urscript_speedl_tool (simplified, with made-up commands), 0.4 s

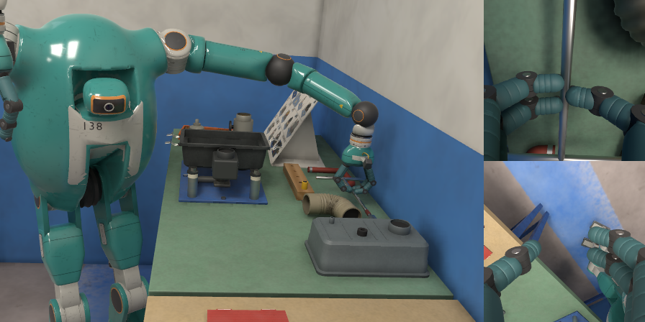R -381 237 785, 0 100 -1, -87 0 49, 45, tips 0 -32 146, 12 31 147, -12 30 147. L 358 535 1360, 0 100 1, -100 0 -9, 1, tips 0 10 129, 12 -8 130, -12 -8 130. Base. Camera 572, 2 32 95, 100 -7 0

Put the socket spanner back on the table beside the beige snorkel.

right: speedl(in_tool([0.000, 0.000, 0.000, 0.00, 0.00, 0.00]), a=5)
right: rq_move(163)
right: set_thumb([0.000, 0.000, 0.000])
right: set_index([0.000, 0.000, 0.000])
right: set_middle([0.000, 0.000, 0.000])
left: speedl(in_tool([0.005, 0.001, 0.044, 0.01, 0.01, 0.00]), a=5)
left: rq_move(255)
left: set_thumb([0.000, 0.000, 0.000])
left: set_index([0.000, 0.000, 0.000])
left: set_middle([0.000, 0.000, 0.000])
set_base([0.000, 0.000, 0.000])
